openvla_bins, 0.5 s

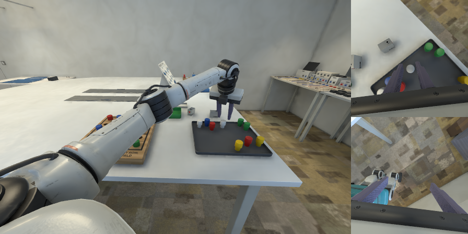R 422 157 -83, 0 89 46, 71 33 -62, 128. L 249 -7 662, 24 64 73, 83 25 -49, 38. Base. Head 45 28. Camera 375, 0 -89 -46

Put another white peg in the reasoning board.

128 128 128 128 128 128 255 128 143 136 128 128 128 76 128 128 128 128 128
